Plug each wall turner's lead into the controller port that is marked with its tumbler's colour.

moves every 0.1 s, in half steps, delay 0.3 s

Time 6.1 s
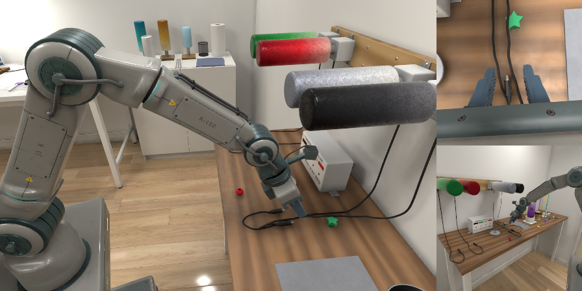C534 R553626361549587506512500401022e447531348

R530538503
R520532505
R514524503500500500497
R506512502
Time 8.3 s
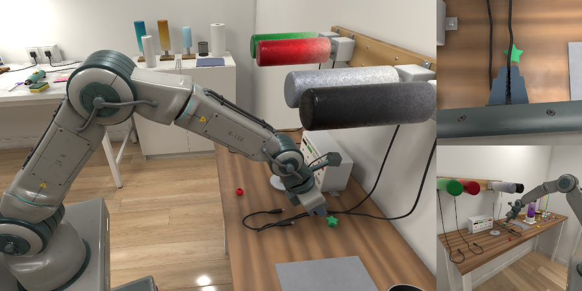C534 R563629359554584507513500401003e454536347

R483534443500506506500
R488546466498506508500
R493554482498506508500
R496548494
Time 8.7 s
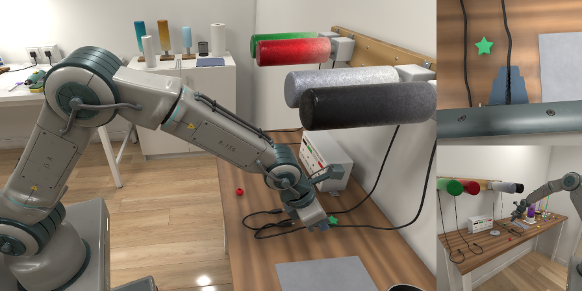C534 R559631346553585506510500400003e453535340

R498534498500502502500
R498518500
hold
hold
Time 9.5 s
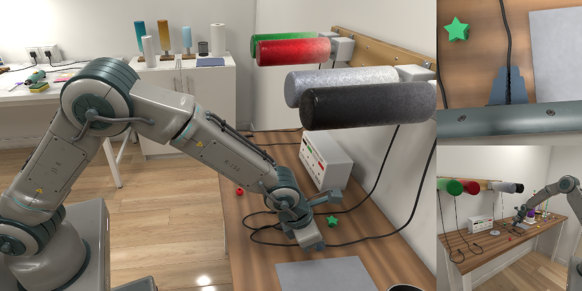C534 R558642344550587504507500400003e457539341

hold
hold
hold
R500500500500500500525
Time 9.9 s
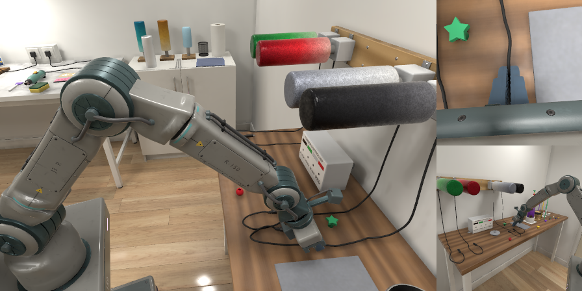C534 R558642344550587504507500400003e457539341

hold
hold
hold
hold
hold
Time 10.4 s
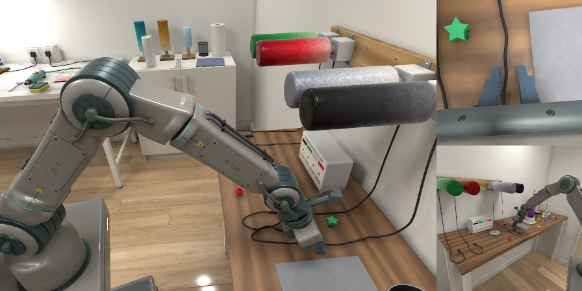C534 R558642344550587504507500400028e457539341

hold
R499498512
R497496526
R494484534
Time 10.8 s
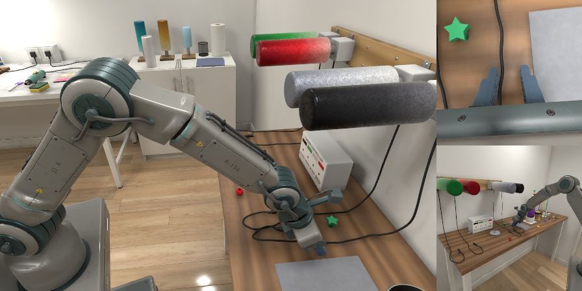C534 R558642344550587504507500400028e457539341

R488472539500500500503
R474462541500498500500
R460460548
R442474551500496500500
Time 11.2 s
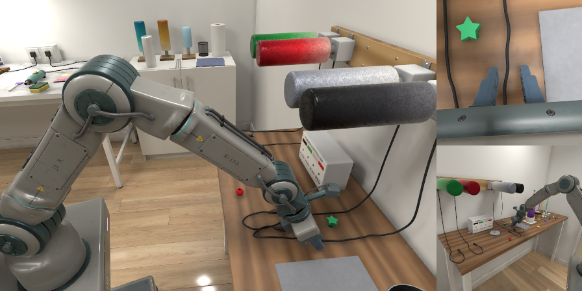C534 R557640349550587504507500400028e455537345

R432490555500494500500
R428500555500492500500
R430500553500492502503
R442500545500494502500
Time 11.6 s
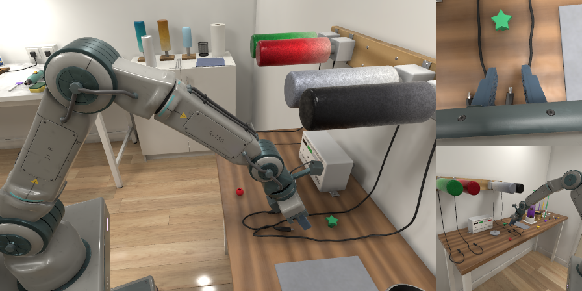C534 R548633360550586505509500400031e445530350

R457500532500496500500
R477500519
hold
hold
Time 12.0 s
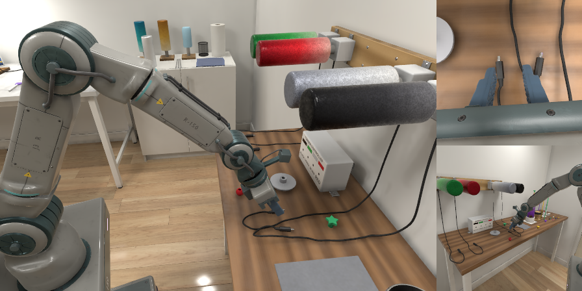C534 R535633370550587507514500401034e437526354

hold
hold
hold
R510516502500500500495
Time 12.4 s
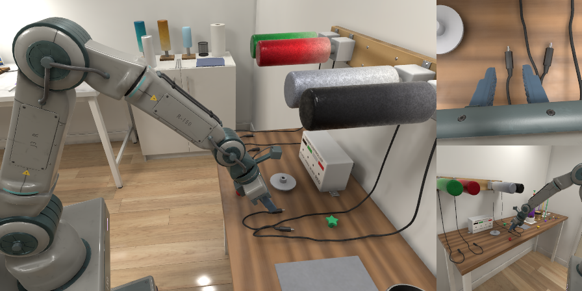C534 R533633372550586507515500401034e437526355

R520530503500500500493
R524536503
R520528503
R514524503
R510520502
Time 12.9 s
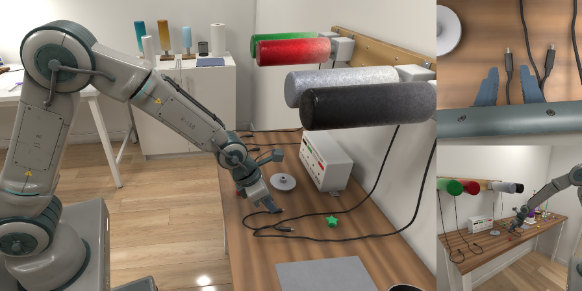C534 R536637372549587507515500401027e442528356

R506510500
R502502500
hold
R502500500500500500473
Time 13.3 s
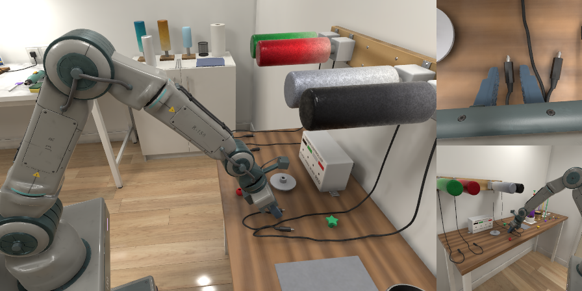C534 R539642373550587507515500401027e445531357

hold
hold
hold
hold
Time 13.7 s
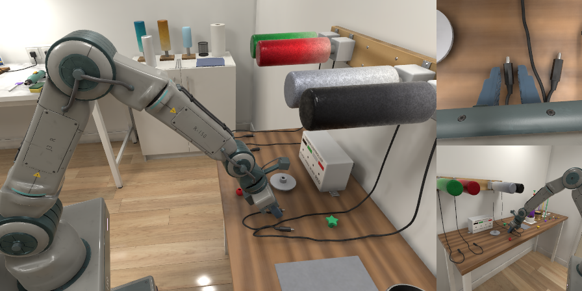C534 R539642373550587507515500401011e445531357

hold
R507486512
R515470525
R526458543
R537456558500502500500
R545466570500504500500
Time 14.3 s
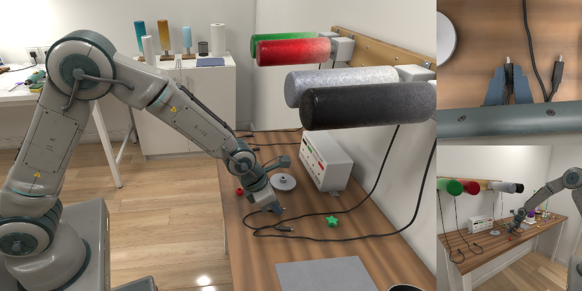C534 R541639375550587507515500401011e445531358

R550478578500506500500
R554486580500506500500
R554488582500506498500
R552488580500506498500
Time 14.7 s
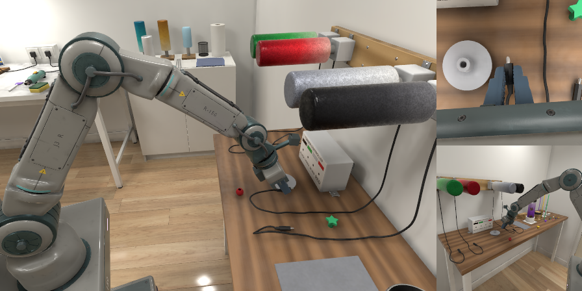C534 R550632388549587506512500401011e447534366

R547490572
R540500552500502500500
R531510529500502500500
R519508511
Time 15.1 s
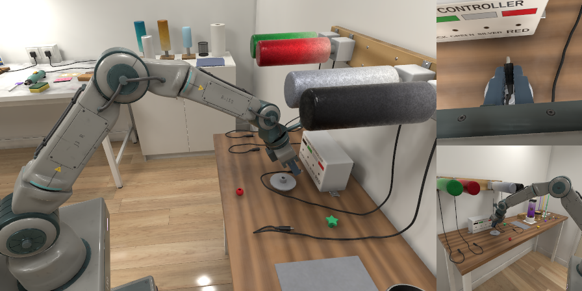C534 R561630405550587504508500400011e454544377

hold
hold
hold
R508502500
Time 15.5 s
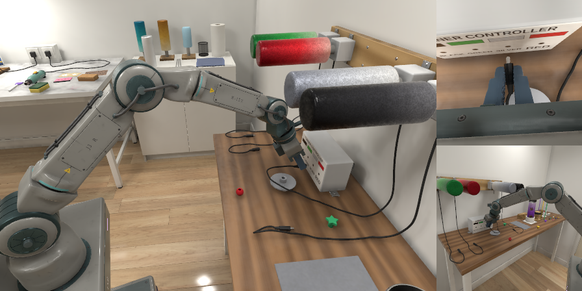C534 R565631409550587503507500400011e457549380

R516500499
R520500499500498500500
R516500501
R512500501
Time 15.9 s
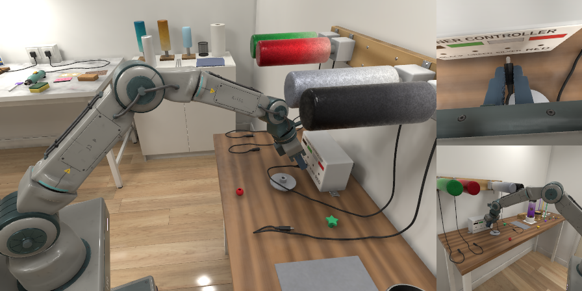C534 R567631408550587503507500400011e458550380

R514500501
R516500501
R520500501
R522500503
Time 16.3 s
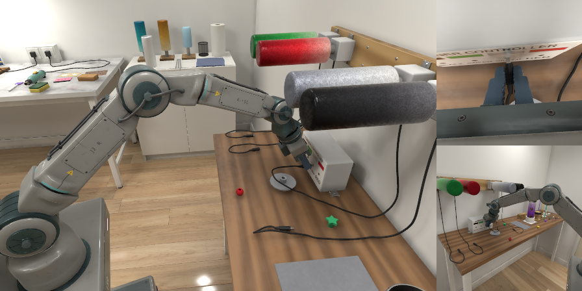C534 R569631409549587503508500400011e461552379

R526502503
hold
hold
R512500501
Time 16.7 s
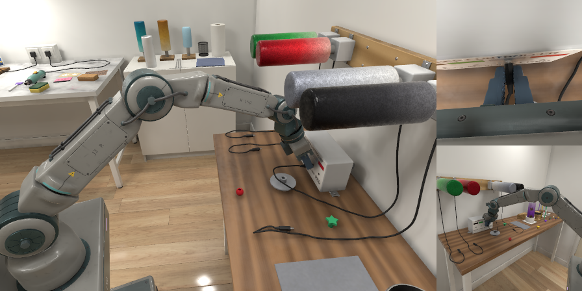C534 R571631409548588503508499400011e463554379

R508500502
R502500500
R498500500
hold
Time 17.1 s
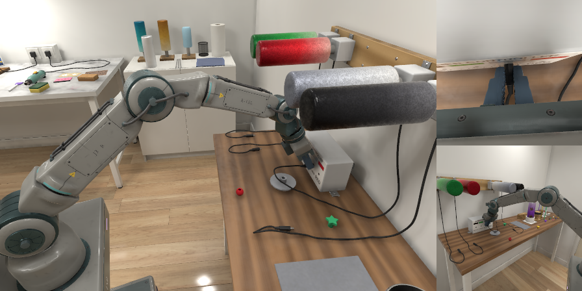C534 R571631409548587503508499400011e462554379

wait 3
R498500498
hold
hold
R498500498500500500515
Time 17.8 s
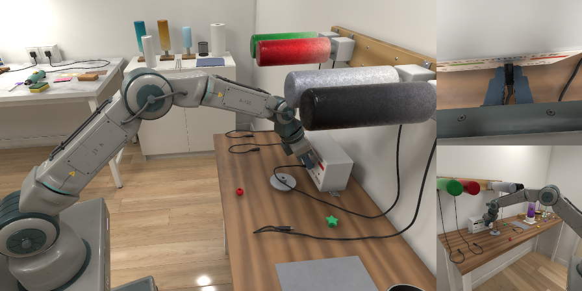C534 R571631409550586504508500400011e462553379

hold
hold
R498498500
R494488500
R486470503
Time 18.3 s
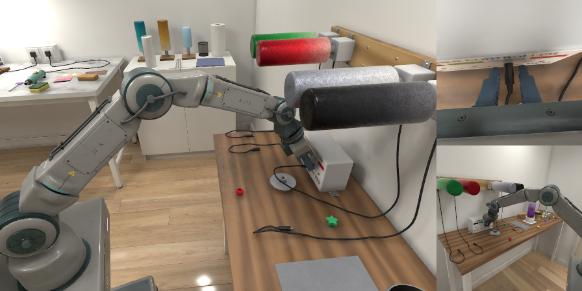C534 R571631408550586504508500400026e461553379

R471464517
R450476540500498500503
R435494561500498502504
R429508567500498502500
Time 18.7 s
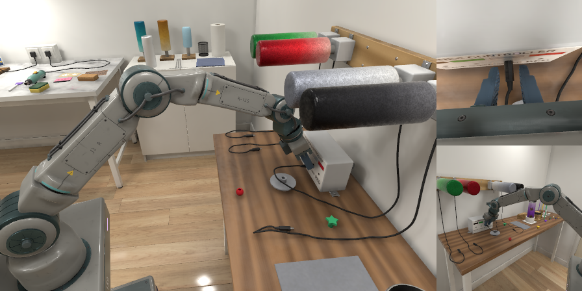C534 R569627409550586504508500400026e458549379

R429516571500498500500
R427518573
R427516573500498500503
R429516573
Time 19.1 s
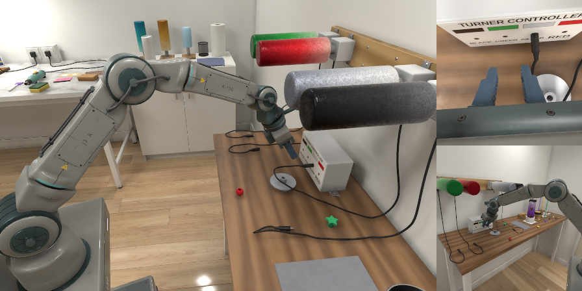C534 R556627422550587505509500400030e449545386

R433516569500498500500
R435516567500496500500
R442514557
R456512544
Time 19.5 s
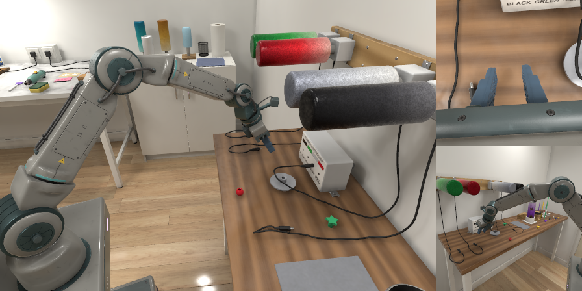C534 R541630438550586505511500401033e440544394

R473506527
R490502510
R498500502
hold
